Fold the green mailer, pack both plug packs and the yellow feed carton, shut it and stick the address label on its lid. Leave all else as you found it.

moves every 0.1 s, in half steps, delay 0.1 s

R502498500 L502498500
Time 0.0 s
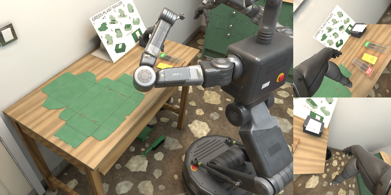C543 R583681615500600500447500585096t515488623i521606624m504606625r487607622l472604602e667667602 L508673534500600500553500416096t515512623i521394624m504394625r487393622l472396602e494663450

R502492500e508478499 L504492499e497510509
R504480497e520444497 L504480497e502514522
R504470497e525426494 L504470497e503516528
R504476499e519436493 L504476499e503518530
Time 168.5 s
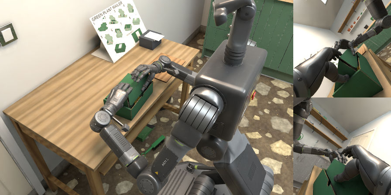C543 R489695478446542427475409466083t513498624i521596625m504595625r488597622l472596607e587719501 L471702463512565575454571446073t513492623i521404625m504404625r487404622l472403606e500715365

R500506502 L499518506489496508500
R498502502t498499499 L497518505
Rt498499500
Rt498499500
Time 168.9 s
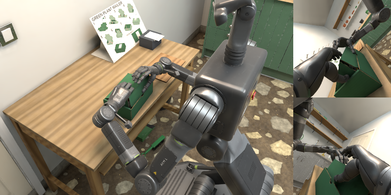C543 R490697478446542427475409466082t513498624i521596625m504595625r488597622l472596607e588719501 L471702463505571570451563440073t514492623i521404625m504404625r487404622l472403606e499714364

R500498502t500504500i500496500m500497500r500499500l500497501 Lt504521497
R520492499t501510500i500491500m500492500r500493500l500492503
R541482501t500513500i500487500m500488500r500489500l500488502 L497516505494498499500
R558474531500500500500t500513500i500487500m500488500r500489500l500489500 L498518513475492506500
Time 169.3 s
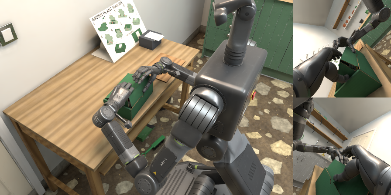C543 R491696478446542427475409466074t515502624i521591625m504592625r488594622l473590609e590719501 L471702463505571570450563440072t514492623i521404625m504404625r487404622l472403606e499714364

R563468568t500511500i500488500m500488500r500489500l500491499 L500518522454486514500
R563466597t500511500i500488500m500488500r500489500l500491499 L499516527438482517500
R561468607500502500500t500509500i500488500m500488500r500488499l500495500 L497512527436480515500t503520496i501502500
R556474612500508500500t500509500i500495500m500495500r500488499l500495500e544474545 L494512523435480511500t500512498
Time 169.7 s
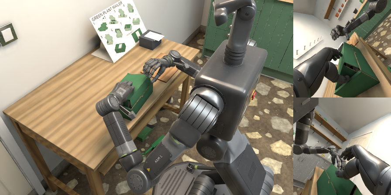C543 R503690489445542428475409466043t515517624i521575625m504576625r488579622l473576609e599717506 L472704466495586550451542423080t515500623i521404625m504404625r487404622l472403606e490710366

R554482614500518500500t500502500i500496500m500495500r500495500l500495500e551476534 L496506521437484509500t498495502
R551496617500534500500t500503500r500496500e559484512 L496512515438488503500t498491504
R546510616500546500500t500502500m500498500e561494489 L496516511443492500500t501493503
R542516616500552500500t501514497i500493498m500496499e555498478 L497512505464494500500t503497501
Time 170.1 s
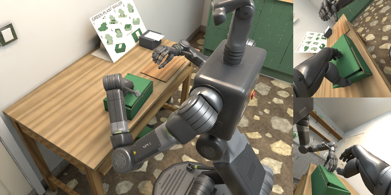C543 R513687512437542435471409469029t515524624i521567625m504568626r488569622l473570609e608713513 L470707468487599508459502409086t515506623i522405625m504404625r487404622l472403606e477701381

R540516617500552500500t500502500i500499500m500499500e545498476 L498504500484498501500t500498500
R539518617500554500500i500502501e536500475 L497508496t499499500i499502501
R536518616500554498500 Li499502501
R534518616500554498500m500501500
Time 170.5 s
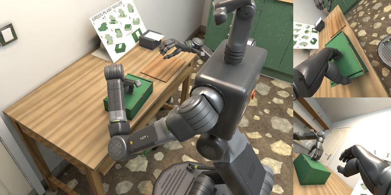C543 R521690536418542461462409482021t515529624i521565625m504566625r488568621l473569609e618713508 L470707469487599492461488409083t516502624i522404625m504404625r487404622l472403606e474696387

R535516618500554500500
R535518618500554500500
R534518616500554500500e500504490 Li499502500
R534516614500554500500e497504494
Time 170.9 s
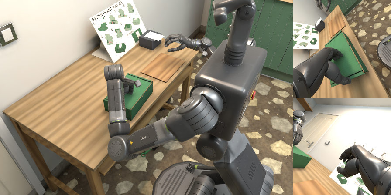C543 R528693561410542493458409497024t515527624i521567626m504567625r488568621l473569609e620714505 L470707469488599492461488409083t515502624i522404626m504404625r487404622l472403606e474697387

R532518616500554500500
R530516617500554500500
R528518617502554498500 Li499502500
R519524610502550498500
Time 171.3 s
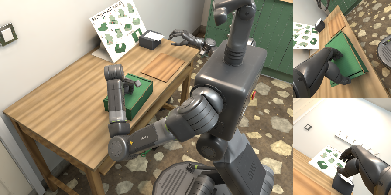C543 R536697585413542525460409512024t515527624i521567626m504567625r488568621l473569609e617715505 L470707469488599492461488409083t515502624i521404625m504404625r487404622l472403606e474697387

R503534601500542500500 Li498502501
R469558580500526500500 Lm500499500
R443574559e418498528
R449558531
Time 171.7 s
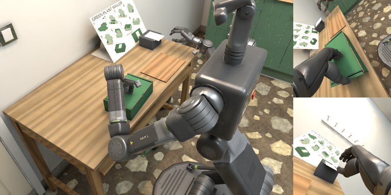C543 R538704606423542548465409523024t515527624i521567626m504567625r488568621l473569609e607716508 L471707469488599492461488409083t515502624i521404626m504404625r487404622l472403606e474697387

hold
Li499501500
hold
R498498498
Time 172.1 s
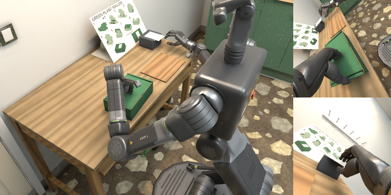C543 R531712611424542549465409523024t515527624i521567626m504567625r488568621l473569609e599715511 L470707469488599492461488409083t515502624i521404626m504404625r487404622l472403606e474697387

hold
hold
hold
R496498499 Li499501500
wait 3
R480500512 L498506498
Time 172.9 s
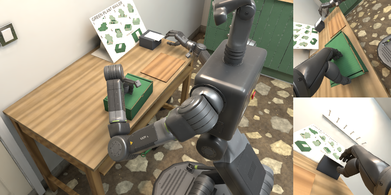C543 R531711610424542549465409523024t515527624i521567626m504567625r488568621l473569609e599715510 L470707469488599492461488409083t515502624i521404625m504404625r487404622l472403606e474697387

R462502525 L498504498
R454502528 L496502499
R459500523 L496500499
R465498520 L498498498
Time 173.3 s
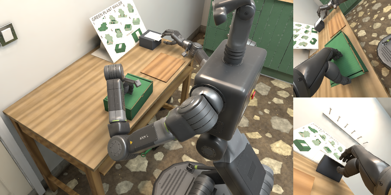C543 R524712615424542549465409523024t515527624i521567626m504567625r488568621l473569609e594713514 L470707469488599491461487409083t515502624i521404625m504404625r487404622l472403606e474696388

R469496518 L500496498
R480496512
Li500501500
Li501500500
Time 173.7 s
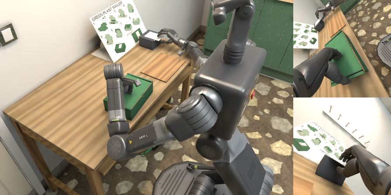C543 R519712618424542549465409523024t515527624i521567626m504567625r488568621l473569609e588711518 L470707469487599491461487409083t515502624i520405626m504404625r487404622l472403606e473696388

Li501499500
hold
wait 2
R503498495
R503496493
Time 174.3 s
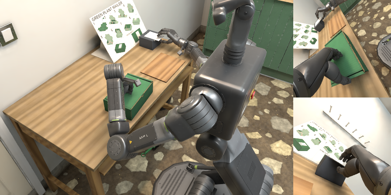C543 R519712618424542549465409523024t515527624i521567626m504567625r488568621l473569609e588711518 L470707469487599491461487409083t515502624i521404626m504404625r487404622l472403606e473696388

hold
hold
hold
Rt500502500i500496500m500498500r500498500l500498500
Rt500505500i500493500m500495500r500495500l500495500
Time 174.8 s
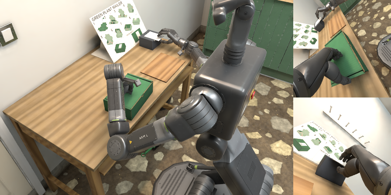C543 R520712618424542549465409523024t515527624i521567626m504567625r488568621l473569609e589711518 L470707469487599491461487409083t515502624i521404626m504404625r487404622l472403606e473696388

Ri500493499m500495500
Rt500504500i500493499m500495500r500495500l500495500
Rt500504500i500494500m500495500r500495500l500496500
Rt500504500m500495500r500495500l500496500
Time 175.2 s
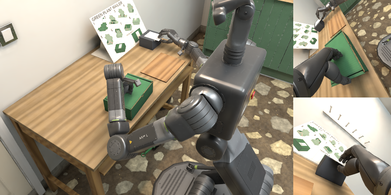C543 R520712618424542549465409523012t515533624i521558625m504561625r488562621l472563609e589711518 L470707469487599491461487409083t515502624i521404626m504404625r487404622l472403606e473696388

Rt500504500i500495500m500495500r500495500l500495500
Rt500504500i500495500m500495500r500495500l500496500
Rt500505500i500497500m500494500r500495500l500495500
Rt500505500i500499499r500495500l500495500
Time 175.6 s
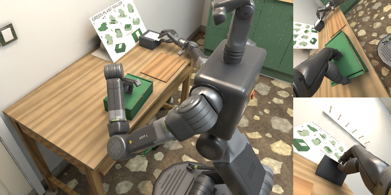C543 R520712618424542549465409523002t515537625i521553626m504554626r488555622l472558609e589711518 L470707469487599491461487409083t515502624i521404626m504404625r487404622l472403606e473696388

Rt500503499i500495498m500499499r500493500l500492500
Rt501508497i499492498m501498498
Rt502514494i499490496m501497497r500498499
Rr500497498
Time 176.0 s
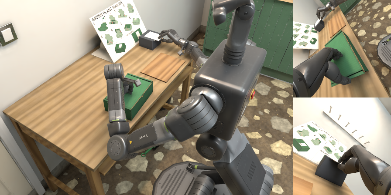C543 R520712618424542549465409523000t515538625i521552626m504553625r487550623l472550609e589711518 L470707469487599491461487409083t515502624i521404626m504404625r487404622l472403606e473696388

Rt501514495i499490497m500496499
hold
hold
Rr501497499
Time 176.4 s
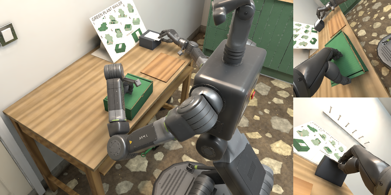C543 R520711618424542549465409523000t515539624i521551626m504552625r487550622l472549609e589711518 L470707469487599491461487409083t515502624i521404626m504404625r487404622l472403606e473696388

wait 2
Re509500503
Re519498505
Re523498506
R502496498 L500494498t500495500i500503500m500504500r500504500l500503501
